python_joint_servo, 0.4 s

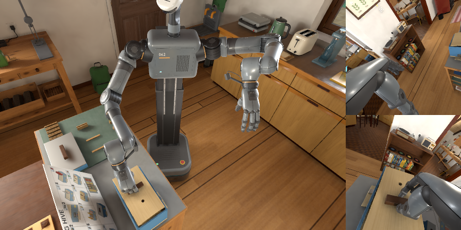R joints 38 35 -25 76 48 -61 12, 709 -230 171, -5 16 -99, 97 23 -2, 6, tips 17 30 123, 25 60 125, 6 45 63, -13 38 59. L joints 78 93 -60 106 -94 69 -144, 558 252 443, 0 0 -100, -100 0 0, 96, tips 17 13 122, 29 -106 123, 6 -107 125, -18 -107 121. Torso joints 822. Base. Camera 1123 -123 1088, -68 9 -73, 9 99 3
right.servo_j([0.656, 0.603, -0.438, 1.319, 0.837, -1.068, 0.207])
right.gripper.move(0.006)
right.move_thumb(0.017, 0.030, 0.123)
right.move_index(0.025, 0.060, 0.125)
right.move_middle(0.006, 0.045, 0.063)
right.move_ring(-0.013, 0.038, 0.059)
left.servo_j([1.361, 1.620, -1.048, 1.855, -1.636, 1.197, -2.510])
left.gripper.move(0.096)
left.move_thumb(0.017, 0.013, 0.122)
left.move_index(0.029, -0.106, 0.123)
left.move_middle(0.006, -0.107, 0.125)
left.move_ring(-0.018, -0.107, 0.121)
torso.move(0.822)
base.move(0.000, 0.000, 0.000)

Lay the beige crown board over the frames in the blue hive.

right.servo_j([0.623, 0.594, -0.435, 1.335, 0.798, -1.018, 0.235])
right.gripper.move(0.000)
right.move_thumb(0.020, 0.047, 0.118)
right.move_index(0.023, 0.043, 0.118)
right.move_middle(0.006, 0.045, 0.064)
right.move_ring(-0.013, 0.039, 0.058)
left.servo_j([1.361, 1.621, -1.048, 1.856, -1.636, 1.197, -2.510])
